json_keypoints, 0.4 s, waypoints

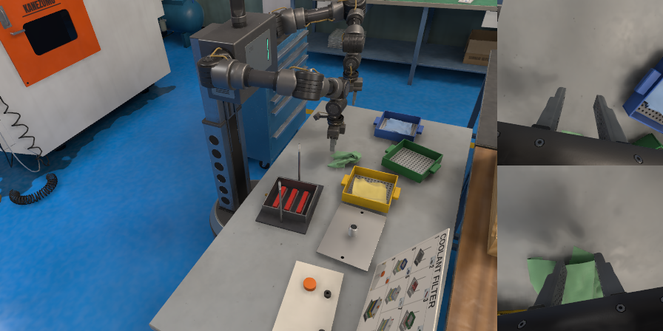R 490 -11 57, 0 0 -100, -19 98 0, 39. L 474 224 148, 0 0 -100, 96 28 0, 40. Base. Camera 874 -1262 1041, -43 63 -64, 86 50 -9
{"right": {"points": [490.8, -11.1, 176.6, 495.9, -40.3, 56.6, 484.9, 18.0, 56.6]}, "left": {"points": [473.9, 223.8, 268.3, 502.6, 232.1, 148.2, 445.0, 215.3, 148.3]}, "base": [0.0, 0.0, 0.000]}

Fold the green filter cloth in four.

{"right": {"points": [492.8, -13.1, 133.1, 498.0, -42.3, 13.1, 486.9, 16.0, 13.1]}, "left": {"points": [473.9, 223.6, 268.2, 502.6, 231.9, 148.2, 445.0, 215.1, 148.3]}}
